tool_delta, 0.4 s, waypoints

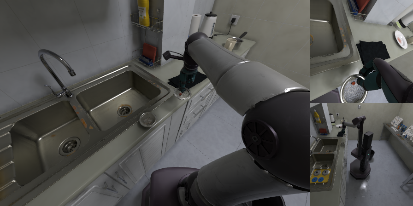R 141 391 445, -1 95 -33, 14 32 94, 0, tips 15 39 125, 21 50 121, 5 50 122, -10 40 66, -22 39 60. Base. Head 2 48. Camera 1335, 0 74 67, 100 0 0

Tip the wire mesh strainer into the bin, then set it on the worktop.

R387548491503485487501t500514495i500493496m500495498r499500500l501500500 B500500500
